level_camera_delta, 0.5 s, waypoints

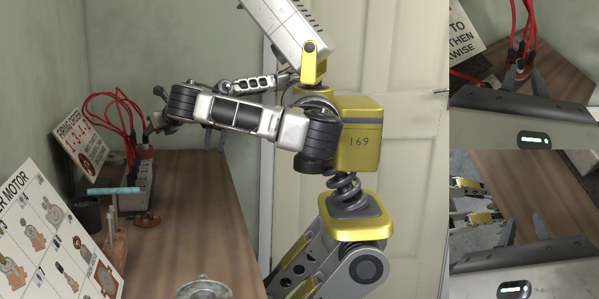R -35 457 1505, -14 82 -55, -97 0 26, 36. L -227 394 1484, -56 55 62, 74 0 67, 30. Base. Camera 1351, 0 29 96, 100 0 0

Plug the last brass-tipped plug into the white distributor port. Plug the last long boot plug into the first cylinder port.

R500500500 L549459498500500500500
